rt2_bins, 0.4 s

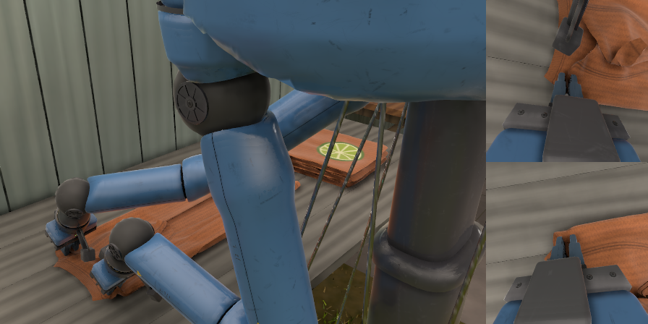R 599 219 21, 55 -8 -83, 0 -100 10, 13. L 410 223 21, 58 -7 -81, 0 -100 9, 11. Base. Camera -299 577 652, 62 -66 -42, -72 -69 0

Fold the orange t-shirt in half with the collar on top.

0 128 125 128 123 128 128 242 128 124 128 124 128 128 242 128 128 128
